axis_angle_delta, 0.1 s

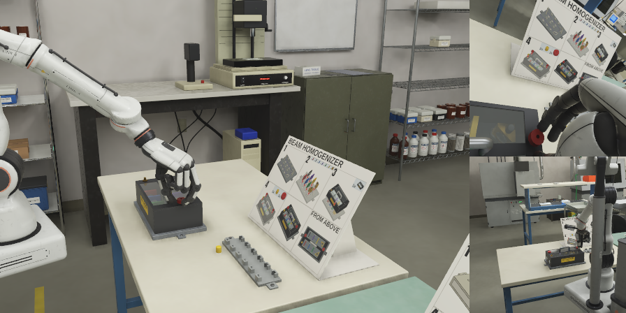R 497 -195 117, 1 -1 -100, 71 -71 1, 28, tips 22 43 176, 34 94 179, 9 90 177, -14 57 94, -30 55 84. Camera -136 -1315 625, 58 76 -29, 80 -60 0

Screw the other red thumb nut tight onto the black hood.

position: 0.9 -0.8 0.0; rotation: -0.19 0.65 -0.74 0.4; gripper: 2.5; thumb: 0.0 0.0 0.0; index: -0.1 -0.5 -0.1; middle: 0.0 0.0 0.0; ring: 0.0 0.0 0.0; little: 0.0 0.0 0.0
